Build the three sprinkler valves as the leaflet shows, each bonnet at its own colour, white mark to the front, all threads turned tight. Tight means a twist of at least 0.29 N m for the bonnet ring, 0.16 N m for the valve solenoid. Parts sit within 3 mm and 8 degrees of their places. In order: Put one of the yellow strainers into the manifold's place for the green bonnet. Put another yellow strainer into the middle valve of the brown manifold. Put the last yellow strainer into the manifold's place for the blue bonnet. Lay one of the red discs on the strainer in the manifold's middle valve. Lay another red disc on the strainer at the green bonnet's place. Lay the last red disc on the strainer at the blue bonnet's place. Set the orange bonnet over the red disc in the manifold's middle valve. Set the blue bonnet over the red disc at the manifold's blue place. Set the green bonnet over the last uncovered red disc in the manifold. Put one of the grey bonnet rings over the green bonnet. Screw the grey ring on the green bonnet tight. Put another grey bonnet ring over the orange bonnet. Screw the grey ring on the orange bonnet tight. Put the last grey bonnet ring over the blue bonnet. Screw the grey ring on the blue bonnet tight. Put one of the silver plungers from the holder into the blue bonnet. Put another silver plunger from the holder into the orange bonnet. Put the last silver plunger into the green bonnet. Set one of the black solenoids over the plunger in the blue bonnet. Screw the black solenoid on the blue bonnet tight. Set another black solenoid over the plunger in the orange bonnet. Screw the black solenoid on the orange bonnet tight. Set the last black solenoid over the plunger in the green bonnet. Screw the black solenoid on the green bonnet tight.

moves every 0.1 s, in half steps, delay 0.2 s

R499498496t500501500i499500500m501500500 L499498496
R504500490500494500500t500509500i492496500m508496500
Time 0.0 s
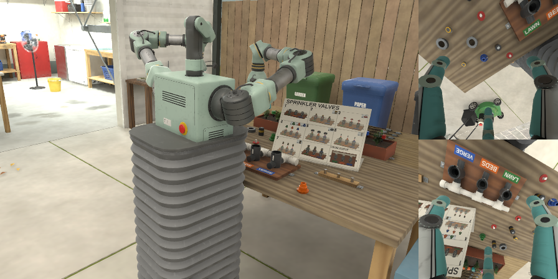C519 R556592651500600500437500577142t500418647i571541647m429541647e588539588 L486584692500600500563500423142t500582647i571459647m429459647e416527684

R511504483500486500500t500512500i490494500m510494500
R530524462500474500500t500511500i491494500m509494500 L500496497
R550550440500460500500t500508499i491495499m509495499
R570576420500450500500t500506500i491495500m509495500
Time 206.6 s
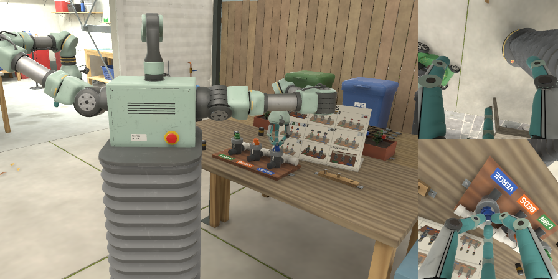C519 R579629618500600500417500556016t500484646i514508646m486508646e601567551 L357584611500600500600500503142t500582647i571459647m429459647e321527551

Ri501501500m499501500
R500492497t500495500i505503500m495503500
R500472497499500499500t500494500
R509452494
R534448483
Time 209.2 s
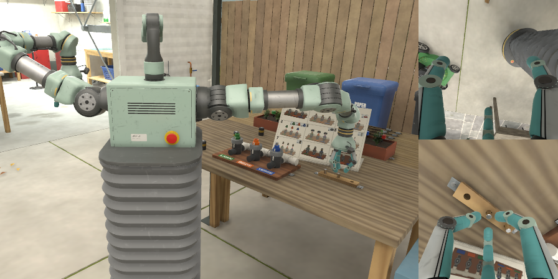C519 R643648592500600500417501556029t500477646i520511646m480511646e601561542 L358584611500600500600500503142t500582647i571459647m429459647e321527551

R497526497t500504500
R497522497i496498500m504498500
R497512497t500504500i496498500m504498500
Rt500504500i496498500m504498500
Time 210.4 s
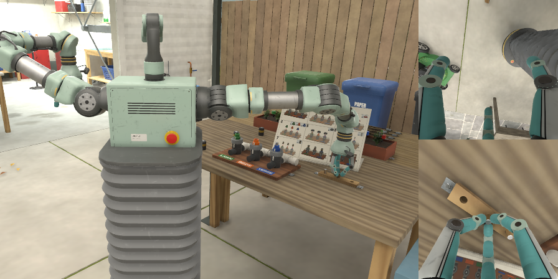C519 R642653592500600500417501556009t500487647i511506647m489506647e601563543 L358584611500600500600500503142t500582647i571459647m429459647e321527551

Rt500510495i486493492m514493492
R499492499i487493492
R496474499
R490450501m512493493
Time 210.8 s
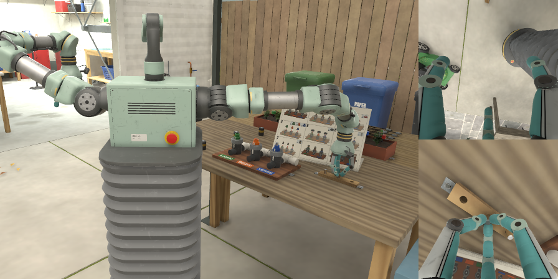C519 R642653592500600500417500556007t500488646i510506646m491506646e601563543 L358584611500600500600500503142t500582647i571459647m429459647e321527551

R463424517
R430408535
R395410556
R372418567
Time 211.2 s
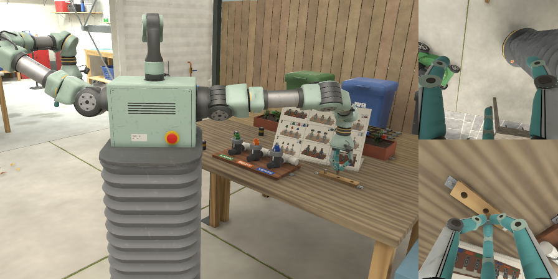C519 R638643594500600500417500556007t500488646i510505646m490505646e601558540 L358584611500600500600500503142t500582647i571459647m429459647e321527551

R361430575e500500506
R355436578
R355440578
R357440577
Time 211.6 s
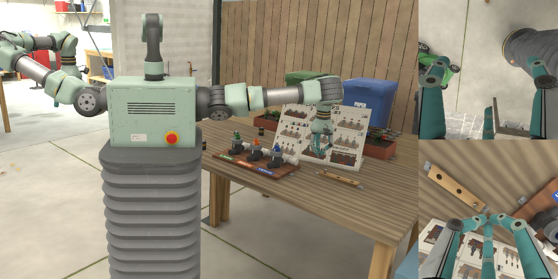C519 R615631606501600500417501556007t500488646i510505646m490505646e601556540 L357584611500600500600500503142t500582647i571459647m429459647e321527551

R355440575
R354440577
R355442578e488596622
R355444578
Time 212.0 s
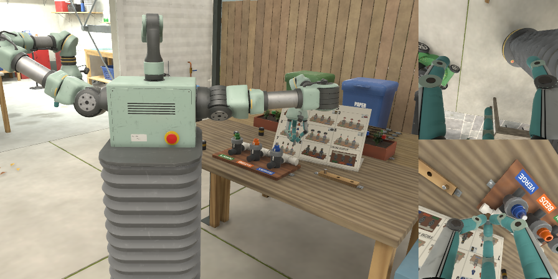C519 R591621620501600500417501556007t500488646i510505646m490505646e601565550 L357584611500600500600500503142t500582647i571459647m429459647e321527551

R357458577e464554643
R362478571e461526628
R392512556e467514595
R426540536
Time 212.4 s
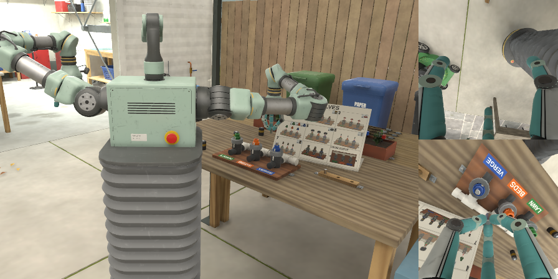C519 R567614633501600500417500556007t500488646i510505646m490505646e596577572 L357584611500600499600500503142t500582647i571459647m429459647e321527551

R463550517
R484542504
R497524500
R500512497
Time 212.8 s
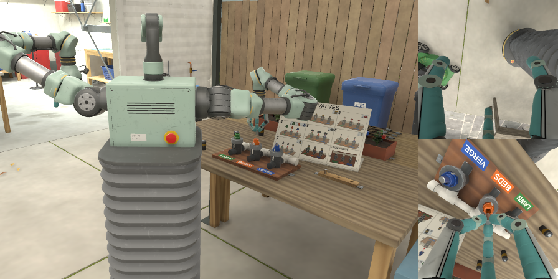C519 R558621638501600500417501556007t500488646i510505646m490505646e593580579 L357584611500600500600500503142t500582647i571459647m429459647e321527551

hold
hold
hold
hold
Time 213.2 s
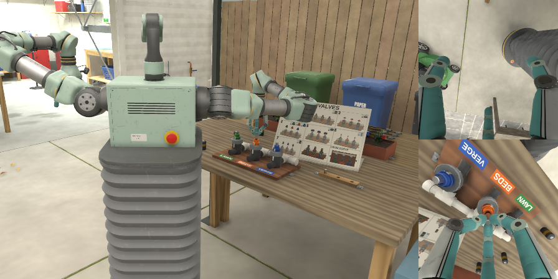C519 R558623638500600500417500556007t500488646i510505646m490505646e593581579 L357584611500600500600500503142t500582647i571459647m429459647e321527551

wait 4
R501498499
hold
hold
R500498497
hold
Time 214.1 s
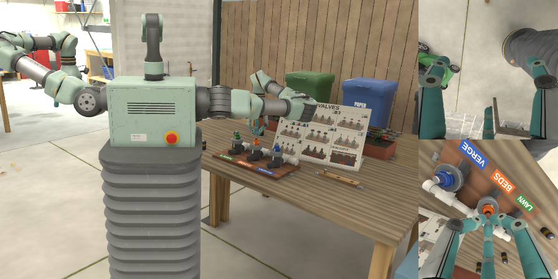C519 R558623638500600500417500556007t500488646i510505646m490505646e593581579 L357584611500600500600500503142t500582647i571459647m429459647e321527551

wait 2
R499502499
R499506499
R499510499
R500510497
R500512497
